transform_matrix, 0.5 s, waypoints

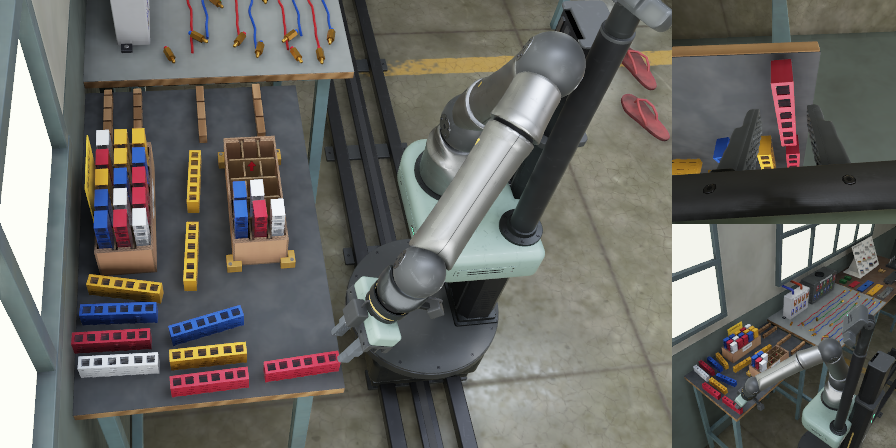R 352 421 906, 43 3 -90, -6 100 0, 38. Base. Camera 562 994 2093, -16 -56 -81, -98 15 9
matrix: -0.903 -0.063 0.425 0.352 -0.056 0.998 0.027 0.421 -0.426 0.001 -0.905 0.906; gripper: 0.038
base: 0.000 0.000 0.000

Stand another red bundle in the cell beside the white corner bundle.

matrix: -0.904 -0.061 0.423 0.364 -0.055 0.998 0.028 0.422 -0.424 0.003 -0.906 0.860
